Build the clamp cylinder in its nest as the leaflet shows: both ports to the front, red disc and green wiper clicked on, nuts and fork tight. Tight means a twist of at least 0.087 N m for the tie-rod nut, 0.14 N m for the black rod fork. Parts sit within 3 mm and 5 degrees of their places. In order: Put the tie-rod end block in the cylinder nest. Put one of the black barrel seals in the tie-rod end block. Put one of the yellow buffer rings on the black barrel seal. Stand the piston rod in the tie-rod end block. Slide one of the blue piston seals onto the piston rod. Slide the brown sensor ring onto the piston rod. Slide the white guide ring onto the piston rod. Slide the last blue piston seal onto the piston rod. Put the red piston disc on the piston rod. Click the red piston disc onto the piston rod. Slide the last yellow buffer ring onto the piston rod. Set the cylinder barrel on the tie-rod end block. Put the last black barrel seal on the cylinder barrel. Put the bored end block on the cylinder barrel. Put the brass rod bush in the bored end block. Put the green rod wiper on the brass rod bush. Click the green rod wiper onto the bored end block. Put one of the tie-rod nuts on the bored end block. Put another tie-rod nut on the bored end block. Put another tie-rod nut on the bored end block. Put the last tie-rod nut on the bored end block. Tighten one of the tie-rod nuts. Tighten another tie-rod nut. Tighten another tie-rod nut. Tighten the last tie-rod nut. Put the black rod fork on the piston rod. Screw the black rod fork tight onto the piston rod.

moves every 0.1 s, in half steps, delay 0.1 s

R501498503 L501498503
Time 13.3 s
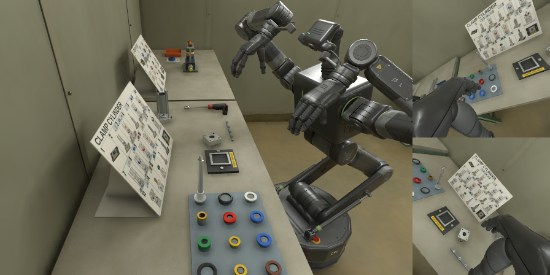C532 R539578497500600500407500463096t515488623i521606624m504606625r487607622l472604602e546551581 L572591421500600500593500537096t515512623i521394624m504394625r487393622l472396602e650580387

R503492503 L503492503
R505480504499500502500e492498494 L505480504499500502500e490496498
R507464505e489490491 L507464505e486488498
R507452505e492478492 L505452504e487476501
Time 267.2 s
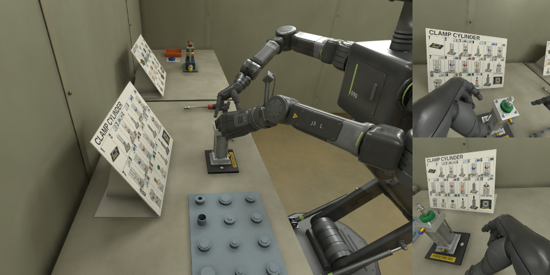C532 R520621492503576435400507504058t515496625i515596627m506543574r491540566l479539559e593563582 L517603431496568574600497509032t515485624i515421625m507456574r490459566l479461560e593563339

R510516498537512494500t500510500 L543574420532500507500
R512518498537512494500t500509499 L530550445522500505500i500496500
R512520498538512492500t500504500i500495499 L514518478510500502500
R511520500538514492500t500503500i500491500e451478457 L503500499
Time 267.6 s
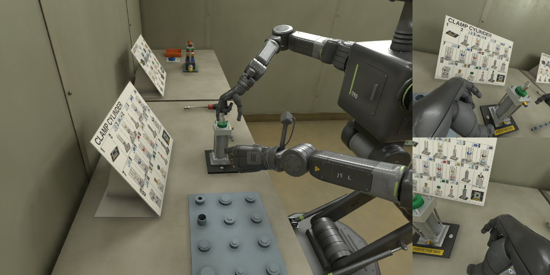C532 R522625493501590457402509515045t515507624i515590626m506543574r491540566l479539559e587562577 L524615418493553585600500508040t515491624i515416625m507456574r490459566l479461560e609572329

R511520500538512492500t500506500i500490500
R511520500538512492500t500510500i500491500
R512520498538512492500t500507500i500496500m500500499l500500499
R510522498537514494500t500499500m500500501l499500500
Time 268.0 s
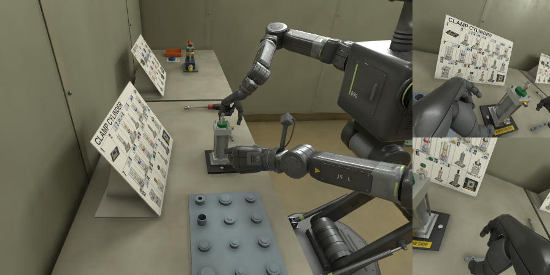C532 R524630494504598482404509526032t515514625i515579626m506543574r491540566l479539559e577558568 L524615418493553585600500508040t515491624i515415625m507456574r490459566l479461560e609572329

R510522498537514494500t500501500i500494500m500500501
R510526498537512494500t500507500l500500501e451494427
R512530498538512492500t500511500i500492500e454498424 Le497494501
R511544500534512493500t500512500i500493500e459514424
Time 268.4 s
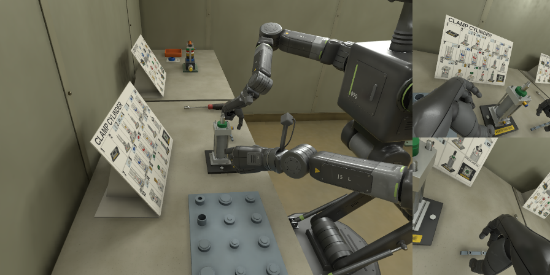C532 R526636495507599507407504537025t515518625i515573626m506543574r491540566l478539560e567557555 L524615418493553585600500508040t515491624i515415625m507456574r490459566l479461560e609572329

R509554499528510495500t500504500i500493500e466526431
R506544501519506497500t500504500i500494500
Rt500504499i500493498m500500499
R501502503t501513497i502486496m500500497r499500498l500500498
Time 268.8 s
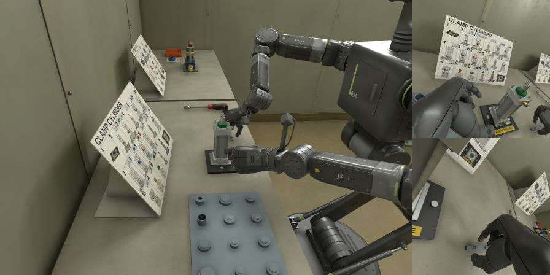C532 R527644495511596524410500543014t515526625i515566626m506543574r491540566l479539560e560560542 L524615417493553585600500508040t515491624i515415625m507456574r490459566l479461560e609571329

Rt500502500i499500500m500501500r500500501l501500500
Ri499504501m500500501r500500501l501500500
Rl500500501
hold
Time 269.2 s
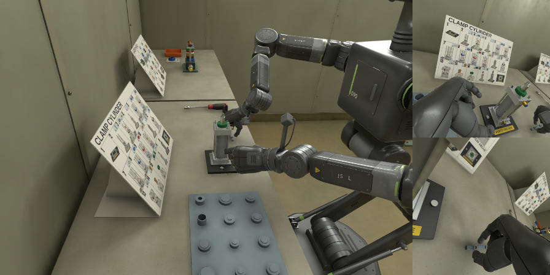C532 R527644495511596524410500543008t515530624i515563625m506544574r490540566l479539559e560561541 L524615418493553585600500508040t515491624i515415625m507456574r490459566l479461560e609571329

L501498503
L502498505
hold
hold
hold
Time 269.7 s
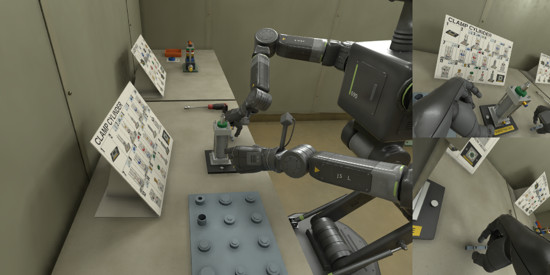C532 R527644495511596524410500543010t515529625i515564625m506543574r490540566l479539560e560561541 L524615418493553585600500508040t515491624i515415625m507456574r490459566l479461560e608571329

R502506505
R501516509498502499500
R501518509
R500516504
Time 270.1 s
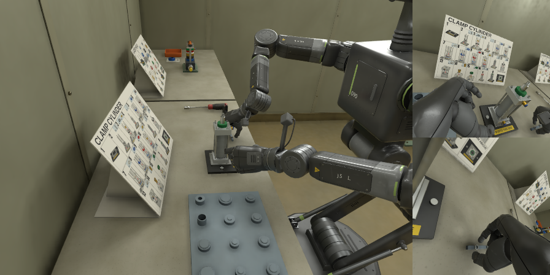C532 R527647496512597523410501543010t515529625i515564625m506543574r490540566l479539560e560562542 L524615418493553585600500508040t515491624i515415625m507456574r490459566l479461560e608571329

hold
hold
hold
R502498501t500506500i500496500
hold
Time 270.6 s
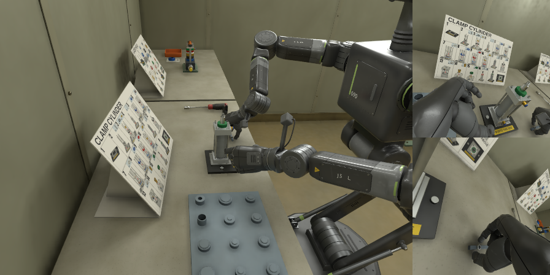C532 R527648496512597523410501543010t515529625i515564625m506543574r490540566l479539560e560563542 L524615418493553585600500508040t515491624i515415625m507456574r490459566l479461560e609571329

Rt500506500i501495500
Rt500505500i501495500
Rt500502500i501495500
Rt500504499i500498499m500500499r500500499l500500499
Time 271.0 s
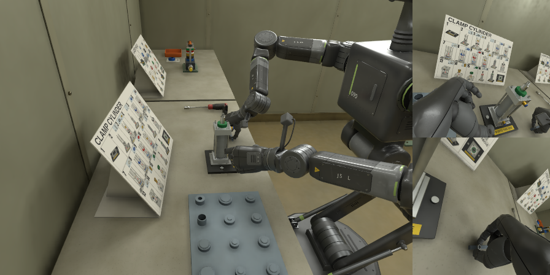C532 R527648496512597523410501543001t515535625i516559626m506543574r490540566l479539560e560563542 L524615418493553585600500508040t515491624i515415625m507456574r490459566l479461560e609571329

Rt500505498i500497498m500500497r500500497l500500497
Rt501504498i500499499
R501494503t501506498i501496499m500500497r500500497
R501488503t501506499m500500497r500501498l501501498
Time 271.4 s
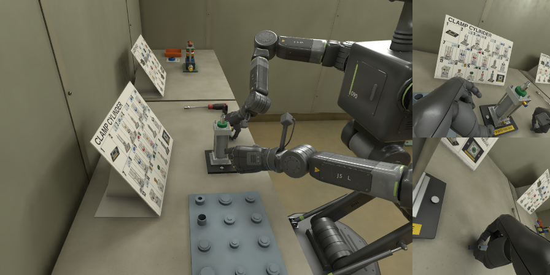C532 R527648496512597523410501543000t515536624i516558625m506543572r490540563l478539557e560563542 L524615418493553585600500508040t515491624i515415625m507456574r490459566l479461560e609571329

R502478501i500496499r500501498
R502470501t500504499m500500498
R502472501
R502484501
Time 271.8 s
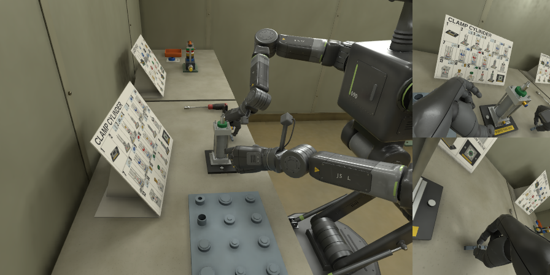C532 R527644496512597523410501543000t515537624i516558625m506544569r491541561l479540556e561561543 L524615418493553585600500508040t515491624i515415625m507456574r490459566l479461560e608571329

hold
R501498503
hold
R501490498
R498458480500504500500
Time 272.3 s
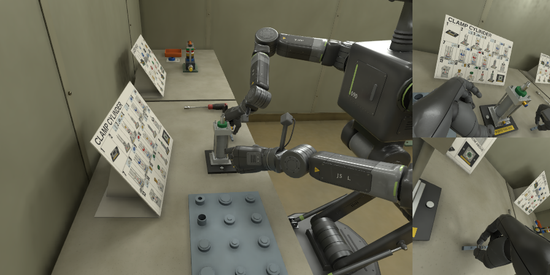C532 R527643496512597523410501543000t515536624i516558625m506544569r491541561l479540556e561560543 L524615418493553585600500508040t515491624i515415625m507456574r490459566l479461560e608571329

R496422459500506500500e492458468
R495400446500508500500e491446459
R496396444502508501500e493448456
R496398444502508501500e494452452
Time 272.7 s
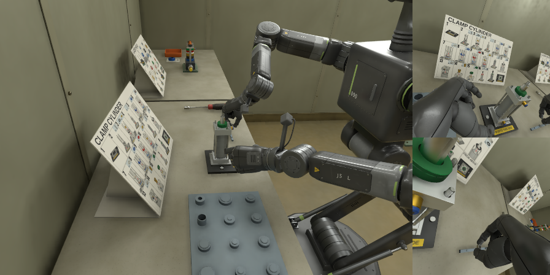C532 R526627488513597523412501547000t515536624i516558625m506544569r491541561l479540556e560553538 L524615418493553585600500508040t515491624i515415625m507456574r490459566l479461560e608572329

R495398446500508500500e499450452
R495398446500508500500e503440447
R493400445500508500500e513418434 L502498501
R488400436499508502500e518416423
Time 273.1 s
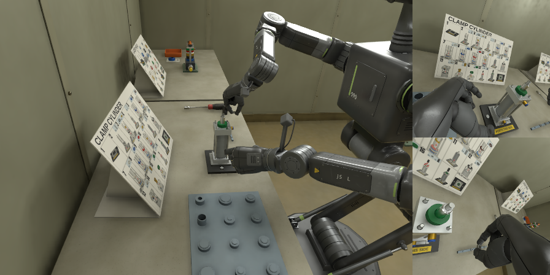C532 R525607476514596522415500552000t515536624i516558625m506544569r491541561l479540556e559543528 L524615418493553585600499508040t515491624i515415625m507456574r490459566l479461560e608572329

R485410428500510500500e514444417
R478436419500510500500e505480407
R468454408500508500500e502504394
R456484405500508500500e494542387
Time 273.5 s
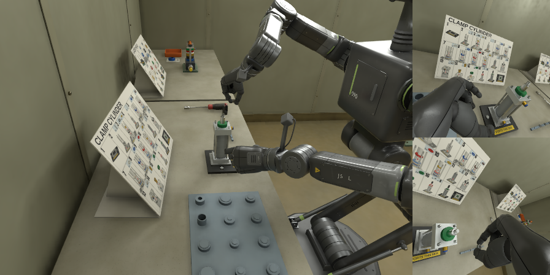C532 R521591460515597521418500558000t515536624i516558625m506544569r491541561l479540556e562531511 L524615418493553585600500508040t515491624i515415625m507456574r490459566l479461560e609571329

R449510411499510502500t501505499i501495499m500500499r499500499l500500499e491576389
R446548453499510502500t501506499i501494499m500500498r499500498e484594426
R450574496499508502500t501507498i501493498l500500498e484590467
R465580520499506502500m500501498r500501498l500501498e483578495
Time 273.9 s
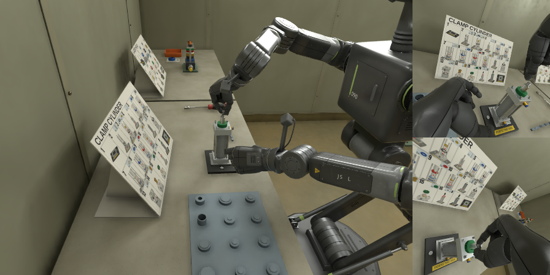C532 R511596446517596521422500563000t515537625i516558626m506544568r490541560l479540555e561543491 L524615417493553585600500508040t515491624i515415625m507456574r490459566l479461560e608571329

R484564517t501508498i501492498m500501498r500501498
R496536509i501493498
R501514503m500500498l500500499
hold
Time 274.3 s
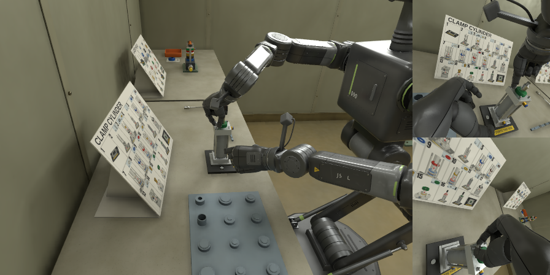C532 R507607448517597520423500564000t515537625i516557626m506545566r490542558l478541553e558554491 L524615418493553585600500508040t515491624i515415625m507456574r490459566l479461560e608571329

Rt501507498
Rt501506498i501494498
Ri501495498m500500501l501500501
Rr500500501
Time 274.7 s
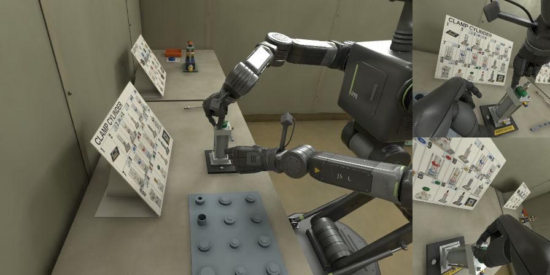C532 R507607448516597520423500564000t515536625i516557626m506545565r490542558l478541552e558554491 L524615418493553585600500508040t515491624i515415625m507456574r490459566l479461560e609571329

Rt501507498i501494498
R503498503t501508498i501493498
Rr500500499
Rm500500499l500500499
Rt501507498i501492497
hold
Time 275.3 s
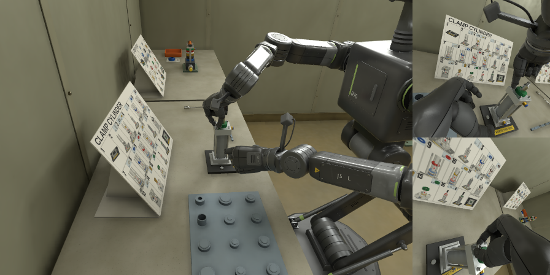C532 R507607448516597520423500564000t515537625i516558626m506545566r490542558l479541553e558554491 L524615418493553585600500508040t515491624i515415625m507456574r490459566l479461560e608571329

hold
R504502502500502500500
R504504502
R504504502
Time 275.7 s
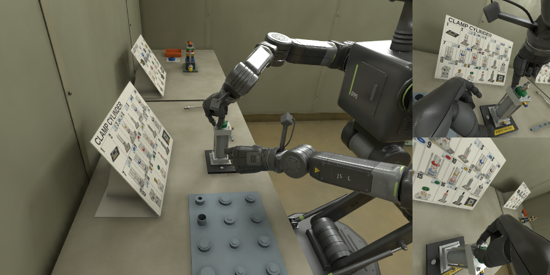C532 R507607448517597520424500565000t515537625i516557625m506545565r490542558l478541552e558555491 L524615418493553585600500508040t515491624i515415625m507456574r490459566l479461560e608571329

R501504503
R501504503
hold
hold
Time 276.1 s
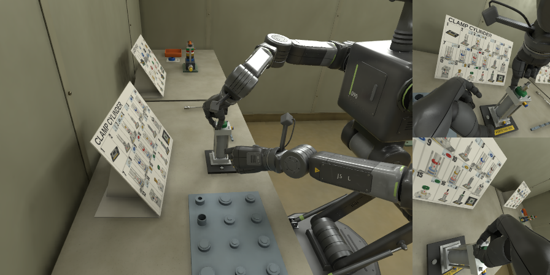C532 R507609448517597520424500565000t515537625i516557625m506545565r490542558l478541552e558556491 L524615418493553585600500508040t515491624i515415625m507456574r490459566l479461560e608571329

R503498503t501506498i501495498
Rt500502500i500498500
Rt500499500i500501500
Rt500499500i500501500
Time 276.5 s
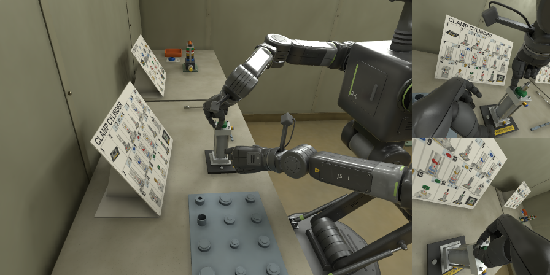C532 R507609448517597520424500565000t515536625i516557625m506545565r490542558l478541552e558556491 L524615418493553585600500508040t515491624i515415625m507456574r490459566l479461560e608571329

Rt500498500i500502500
Rt500498500i500503500
Rt500496500i499504500
Rt500496500i499502500m500500502r500499502l500499501
Ri499502500m500499505l501498503
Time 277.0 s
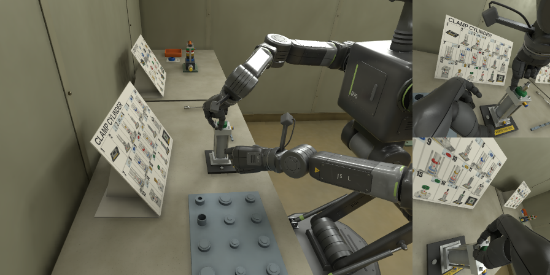C532 R507609448517597520424500565005t515533625i516561625m506545565r490542558l478541552e558556491 L524615418493553585600500508040t515491624i515415625m507456574r490459566l479461560e608571329

Rt500499499i500501500m500500504r500497504l501497503
Rm500501504l500499505
Rm500501503r500499503
Rm500500502r500500502l500501503
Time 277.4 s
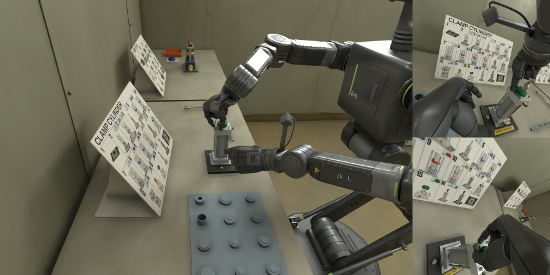C532 R507609448517597520424500565008t515531624i515563625m506544569r490539562l479538556e558556491 L524615418493553585600500508040t515491624i515415625m507456574r490459566l479461560e608571329

Rm500500502r500500502
Rm500500502r500500502l501500501
hold
R502478501r500501501
R504442502m500499501r500501501
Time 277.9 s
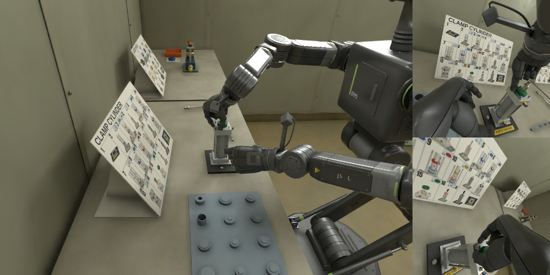C532 R507609448517597520424500565008t515530624i516563625m507545573r490539565l479539559e558556491 L524615418493553585600500508040t515491624i515415625m507456574r490459566l479461560e608571329

R507414514500492500500i500501500
R515410537500480500500r500501501e497440558
R519426558500470500500t500499500m500500501e502428588
R523448569500464500500i499501500e507432601
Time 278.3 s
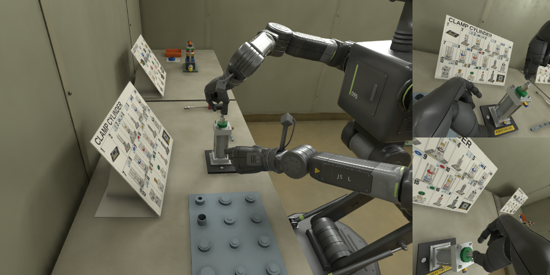C532 R509593452515597521418499558008t515530624i516563625m507544574r490540566l479539559e558547496 L524615417493553585600500508040t515491624i515415625m507456574r490459566l479461560e609571329

R527476570501460498500e509454606
R526504566499460497500t500499500e510480609
R525530565499460497500i500501500
R523548564500460500500
